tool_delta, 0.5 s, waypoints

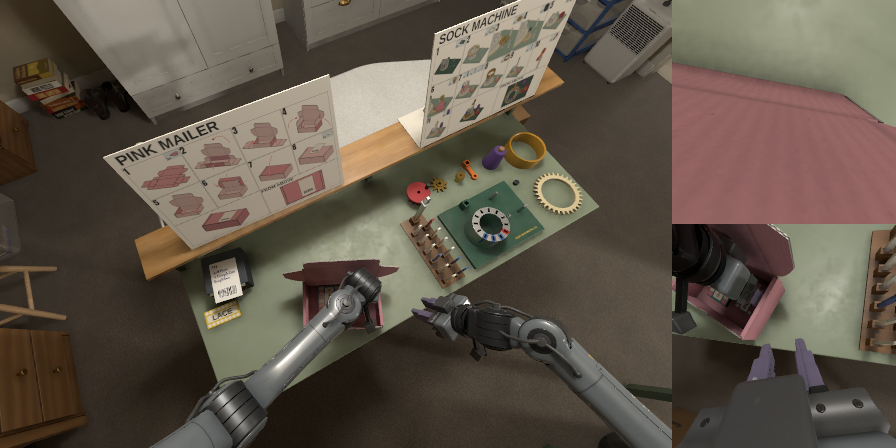R 221 808 93, -43 86 28, 70 13 70, 30. L 63 924 133, 0 100 0, 100 0 5, 62. Base. Head 0 68. Camera 944, 0 93 37, 100 0 0

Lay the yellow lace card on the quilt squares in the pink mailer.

R500500500500500500499 L490490430500500500500 B500501500 E500500
